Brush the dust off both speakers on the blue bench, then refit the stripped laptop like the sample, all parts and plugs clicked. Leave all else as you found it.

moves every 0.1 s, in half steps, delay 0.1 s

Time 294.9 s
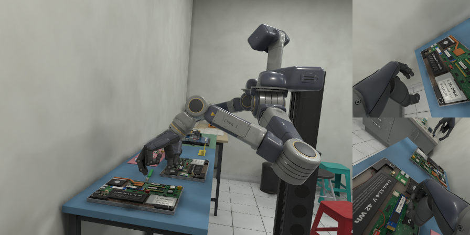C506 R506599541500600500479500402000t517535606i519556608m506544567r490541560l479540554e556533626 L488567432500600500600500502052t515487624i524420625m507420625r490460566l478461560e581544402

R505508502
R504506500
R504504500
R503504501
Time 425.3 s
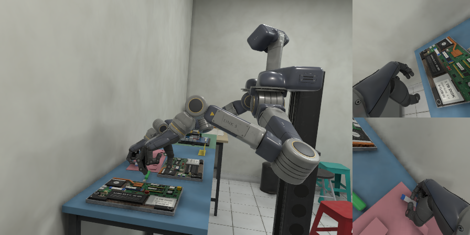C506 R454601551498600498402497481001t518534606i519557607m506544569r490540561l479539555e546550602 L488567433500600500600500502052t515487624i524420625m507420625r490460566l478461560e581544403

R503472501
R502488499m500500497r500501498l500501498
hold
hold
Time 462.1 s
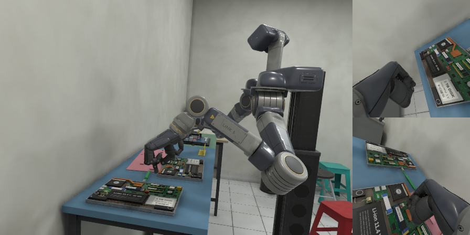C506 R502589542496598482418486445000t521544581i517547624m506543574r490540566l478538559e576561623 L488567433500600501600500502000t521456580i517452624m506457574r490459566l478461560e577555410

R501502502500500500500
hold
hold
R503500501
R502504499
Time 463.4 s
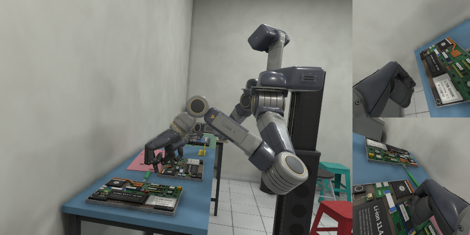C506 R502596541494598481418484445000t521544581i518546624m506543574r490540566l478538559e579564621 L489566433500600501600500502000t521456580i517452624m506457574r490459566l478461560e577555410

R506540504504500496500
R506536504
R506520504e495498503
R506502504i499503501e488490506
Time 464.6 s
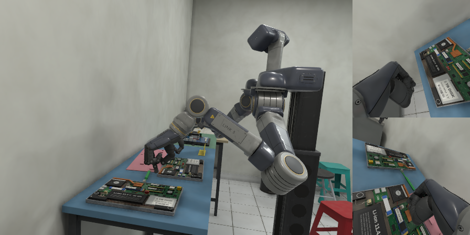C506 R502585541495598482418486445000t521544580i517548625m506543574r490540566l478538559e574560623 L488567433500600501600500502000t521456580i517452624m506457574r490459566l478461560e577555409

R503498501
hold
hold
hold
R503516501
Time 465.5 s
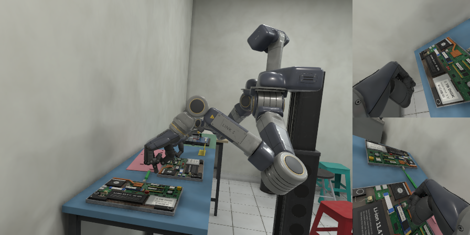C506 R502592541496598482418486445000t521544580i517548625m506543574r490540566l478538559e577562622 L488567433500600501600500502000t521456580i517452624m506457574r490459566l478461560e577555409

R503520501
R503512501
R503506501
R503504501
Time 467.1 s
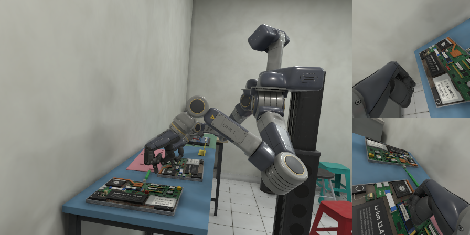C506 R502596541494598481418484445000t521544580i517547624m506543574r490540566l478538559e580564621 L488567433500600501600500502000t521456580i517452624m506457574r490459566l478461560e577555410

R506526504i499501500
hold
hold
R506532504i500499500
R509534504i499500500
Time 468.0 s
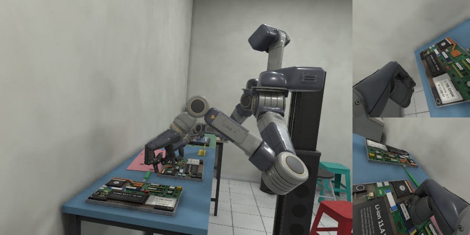C506 R502596541493598480418482445000t521544580i517547624m506543574r490540566l478538559e581565621 L488567433500600501600500502000t521456580i517452624m506457574r490459566l478461560e577555410

Ri499500500
Ri499502500
hold
R506530504
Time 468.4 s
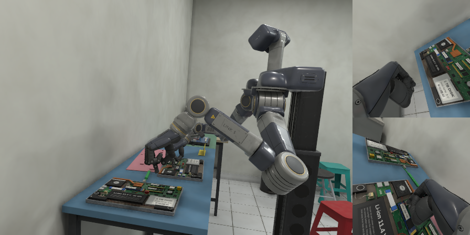C506 R502596541492598480418482445000t521544580i517547624m506543574r490540566l478538559e581565621 L489567433500600501600500502000t521456580i517452624m506457574r490459566l478461560e577555410

R505524502i499506502
R504516503i499507502
R503508501i500501500
R501504502i499504501
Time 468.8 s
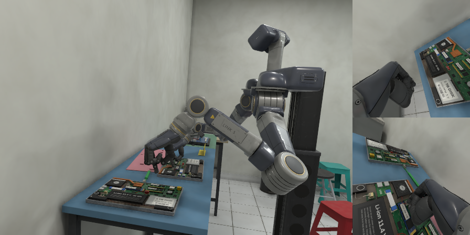C506 R503596541494598481418484445000t521544580i517549624m506543574r490540566l478538559e580565621 L488567433500600501600500502000t521456580i517452624m506457574r490459566l478461560e577555409

R501502502i500497499
Ri500496499
Ri501495498
Ri501494498
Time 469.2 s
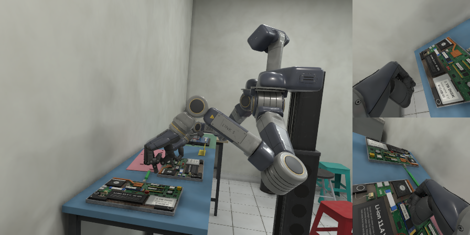C506 R502596541495598481418485445000t521544580i517549624m506543574r490540566l478538559e579564621 L488567433500600501600500502000t521456580i517452624m506457574r490459566l478461560e577555409

Ri500498499
R503496501i500498499
R503476501i500497499
R503454501i500499500
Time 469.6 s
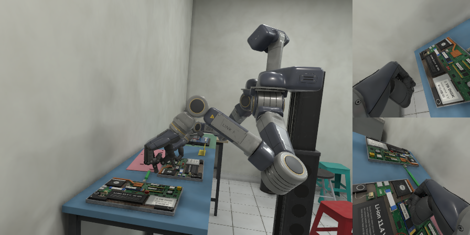C506 R502596541495598482418486445000t521544580i518544623m506543574r490540566l478538559e579564621 L488567433500600501600500502000t521456580i517452624m506457574r490459566l478461560e577555409

R503450501i499503502
R502458499i499504502e479478511
R502472499i499503501
R501488502
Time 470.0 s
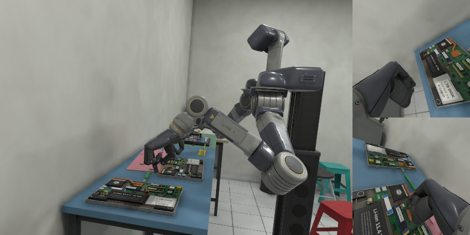C506 R502586541495598482418486445000t521544580i517547624m506543574r490540566l478538559e575560623 L488567433500600501600500502000t521456580i517452624m506457574r490459566l478461560e577555409

Ri500501500
Ri500502501
Ri500502501
hold
R496500502
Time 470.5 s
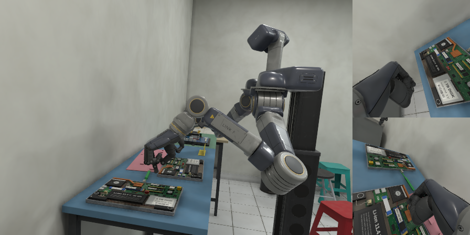C506 R502585541495598482418486445000t521544580i518547624m506543574r490540566l478538559e575559623 L488567433500600501600500502000t521456580i517452624m506457574r490459566l478461560e577555409

R464504514504492500500
R428510525511484499500
R400512533513480500500
R387514534513478500500
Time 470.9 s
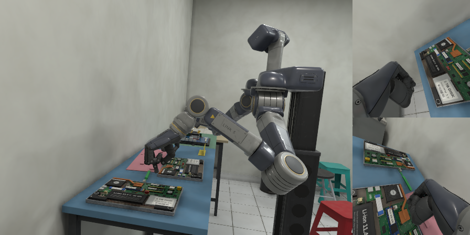C506 R494586544497599486421489439000t521544580i518547624m506543574r490540566l478538559e568555623 L488567433500600501600500502000t521456580i517452624m506457574r490459566l478461560e577555409

R386514535513476500500
R390514535513478500500e419452451
R414518530511482499500e434462450
R439522522509488500500
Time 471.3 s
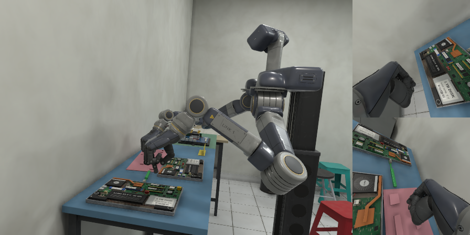C506 R469590551500600496433497426000t521544580i518547624m506543574r490540566l478538559e551545615 L488567433500600500600500502000t521456580i517452624m506457574r490459566l478461560e577555409

R469522514505494502500
R492516506
R502508504
R504504503500500500500
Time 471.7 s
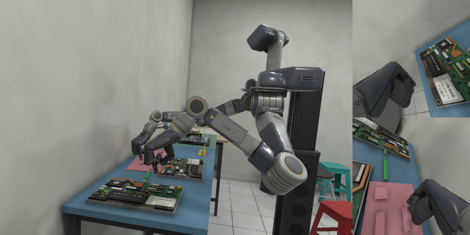C506 R460594554500600500438500422000t521544580i518547624m506543574r490540566l478538559e545542608 L488567433500600501600500502000t521456580i517452624m506457574r490459566l478461560e577555409

hold
hold
hold
R504512500
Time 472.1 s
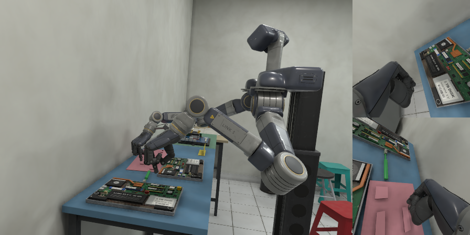C506 R460595554500600500438500422000t521544580i518547624m506543574r490540566l478538559e545542608 L488567433500600501600500502000t521456580i517452624m506457574r490459566l478461560e577555409

R504524500
R504524503
R502516508
R501508515
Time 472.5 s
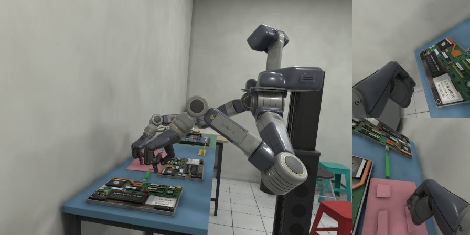C506 R460599555500600500438500422000t521544580i518547624m506543574r490540566l478538559e545544607 L488567433500600501600500502000t521456580i517452624m506457574r490459566l478461560e577555409

R501502524
R501500533
R502500539
R501498542i499500500
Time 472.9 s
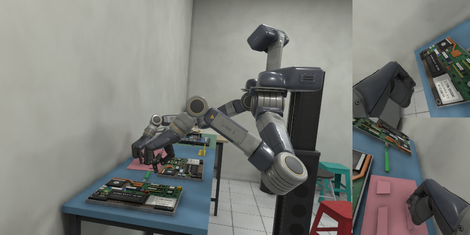C506 R460600561500600500438500422000t521544580i518548625m506543574r490540566l478538559e547545609 L488567433500600501600500502000t521456580i517452624m506457574r490459566l478461560e577555409

R500498545
R499498543e501490511
R501500542
R499500543
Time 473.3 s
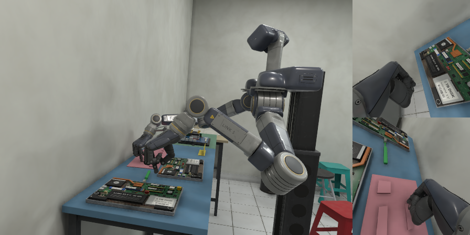C506 R459600569500600500438500422000t521544580i517549625m506543574r490540566l478538559e547544611 L488567433500600501600500502000t521456580i517452624m506457574r490459566l478461560e577555409

R499498543
R499498538
R502500535i500499500
R502498526
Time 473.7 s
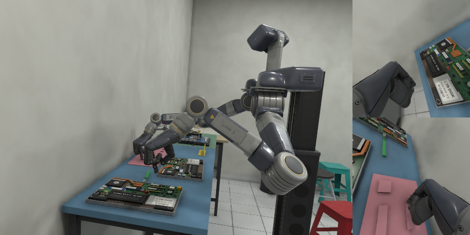C506 R458600579500600500438500422000t521544580i517549625m506543574r490540566l478538559e548543613 L488567433500600501600500502000t521456580i517452624m506457574r490459566l478461560e577555409

R502496517i500498499
R502484504501496502500
R503472496501488502500i500498499
R503458496502468499500
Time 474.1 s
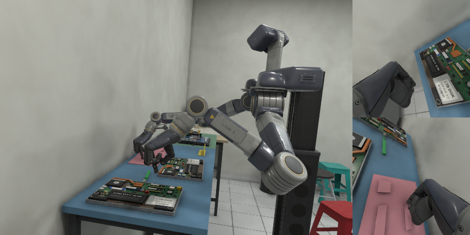C506 R458598580500600500439500420000t521544580i517547624m506543574r490540566l478538559e548543613 L488567433500600501600500502000t521456580i517452624m506457574r490459566l478461560e577555409

R502450499502452499500i500501501
R503456496500456500500
R504470498498468501500
R504484500500482500500
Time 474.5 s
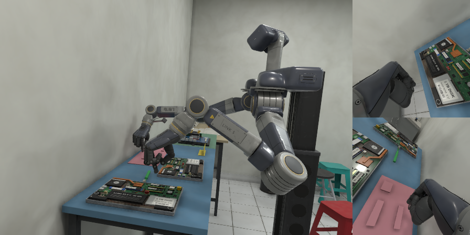C506 R458589580500600500466500406000t521544580i517548624m506543574r490540566l478538559e541535608 L488567433500600501600500502000t521456580i517452624m506457574r490459566l478461560e577555410

R503492501500492500500
hold
hold
hold
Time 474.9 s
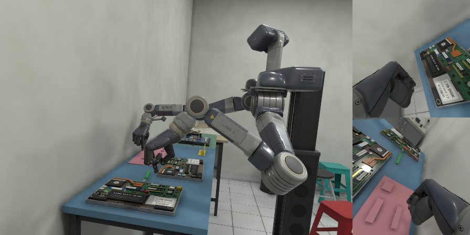C506 R458588580500600500472500404000t521544580i517548624m506543574r490540566l478538559e538532604 L488567433500600501600500502000t521456580i517452624m506457574r490459566l478461560e577555409

hold
hold
R506498499
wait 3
R521494519500512500500
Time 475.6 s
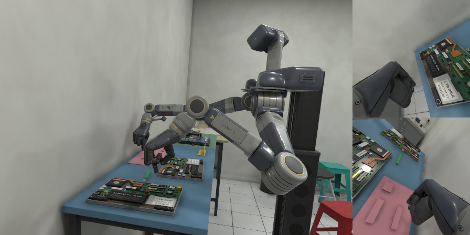C506 R458587580500600500472500404000t521544580i517548624m506543574r490540566l478538559e539532605 L488567433500600501600500502000t521456580i517452624m506457574r490459566l478461560e577555409

R539488534500524500500e557526577
R548486543500530500500
R558484549499538498500
R570480559499546498500
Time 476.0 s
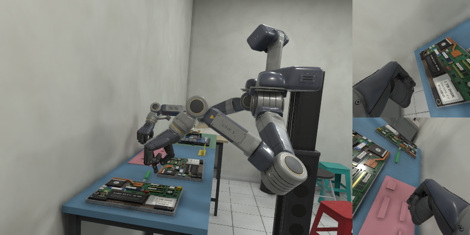C506 R466585587500600501454501411000t521544580i517548624m506543574r490540566l478538559e554539623 L488567433500600501600500502000t521456580i517452624m506457574r490459566l478461560e577555410

R581474567498552501500
R589472574498558501500e621522562
R594470580500562500500
R595470582500564500500
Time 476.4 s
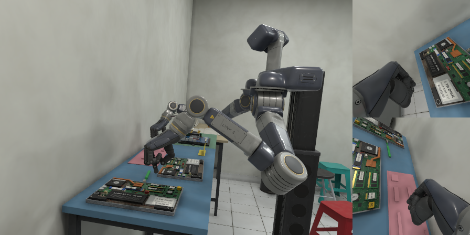C506 R481581601500600500426500433000t521544580i517548624m506543574r490540566l478538559e573544634 L488567433500600501600500502000t521456580i517452624m506457574r490459566l478461560e577555410

R592470581499564498500
R592472581499562498500e605506512
R593472583501562497500
R595470582501564497500
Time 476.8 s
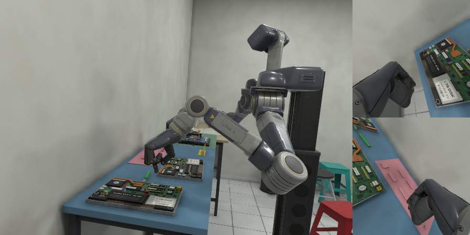C506 R501574619499600500403499476000t521544580i517548624m506543574r490540566l478538559e599547640 L488567433500600501600500502000t521456580i517452624m506457574r490459566l478461560e577555410

R592470581499564498500
R589474578500560500500e571500486
R574478566500550500500e557494489
R547486539501530497500e529494495
